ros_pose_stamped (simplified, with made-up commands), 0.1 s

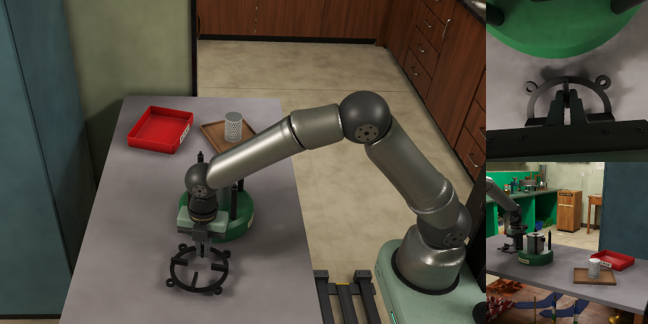R 591 -32 839, 0 0 -100, -98 21 0, 7. Base. Camera 576 793 1753, -7 -79 -61, -100 5 5
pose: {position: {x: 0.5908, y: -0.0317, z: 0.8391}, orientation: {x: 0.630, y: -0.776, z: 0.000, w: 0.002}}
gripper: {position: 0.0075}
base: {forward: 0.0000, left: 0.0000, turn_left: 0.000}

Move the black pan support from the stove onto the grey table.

pose: {position: {x: 0.5909, y: -0.0317, z: 0.8367}, orientation: {x: 0.631, y: -0.776, z: -0.001, w: 0.001}}
gripper: {position: 0.0000}
